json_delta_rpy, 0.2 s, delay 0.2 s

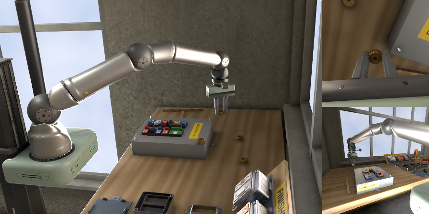R 608 415 97, 0 0 -100, -91 -41 0, 23. Camera 779 -1079 703, -26 90 -36, 97 25 -7

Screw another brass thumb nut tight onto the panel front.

{"arm": {"position": {"x": -11.1, "y": -4.4, "z": 5.7}, "rotation": {"roll": -0.1, "pitch": -0.1, "yaw": 21.3}, "grip": 0.00}}
